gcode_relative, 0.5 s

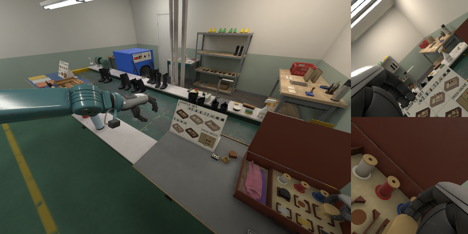R 272 -706 109, 4 -2 -100, 83 -55 5, 48, tips 14 16 124, 21 78 126, 4 80 125. L 500 108 474, 31 -28 -91, -66 62 -42, 41, tips 15 -19 124, 21 -75 125, 4 -75 125. Base. Head 0 37. Camera 102 0 762, 80 0 -60, 0 -100 0

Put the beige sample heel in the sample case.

T1 G91 G1 X0.1 Y-4.7 Z-6.9 A-0.2 B0.1 C0.3 S33.5
T2 G91 G1 X0.0 Y0.0 Z0.0 A0.0 B0.0 C0.0 S41.6
